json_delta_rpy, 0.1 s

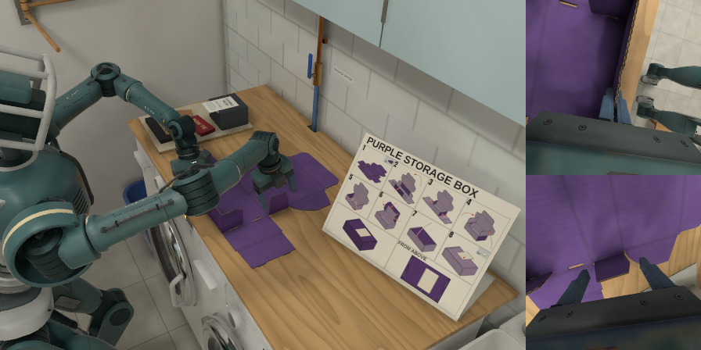R 645 -112 61, 23 1 -97, 97 6 23, 89. L 457 30 40, 2 -36 -93, -100 -5 0, 3. Base. Camera 90 -1045 980, 38 70 -61, 88 -48 0

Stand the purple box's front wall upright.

{"right": {"position": {"x": 0.9, "y": -0.3, "z": -1.1}}, "left": {"grip": 0.00}}
